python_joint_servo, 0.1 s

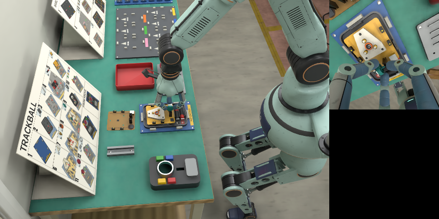R joints -6 17 117 -2 37 150, 397 44 62, -1 0 -100, -80 -60 1, 19, tips 0 -20 147, 12 7 145, -16 11 147. Torso joints 189. Base. Camera 385 809 972, 3 -63 -78, -100 -5 1
arm.servo_j([-0.103, 0.289, 2.035, -0.028, 0.642, 2.623])
arm.gripper.move(0.019)
arm.move_thumb(0.000, -0.020, 0.147)
arm.move_index(0.012, 0.007, 0.145)
arm.move_middle(-0.016, 0.011, 0.147)
torso.move(0.189)
base.move(0.000, 0.000, 0.000)

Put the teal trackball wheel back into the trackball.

arm.servo_j([-0.101, 0.290, 2.037, -0.028, 0.639, 2.620])
arm.gripper.move(0.004)
arm.move_thumb(0.000, -0.015, 0.145)
arm.move_index(0.013, 0.008, 0.145)
arm.move_middle(-0.013, 0.006, 0.145)
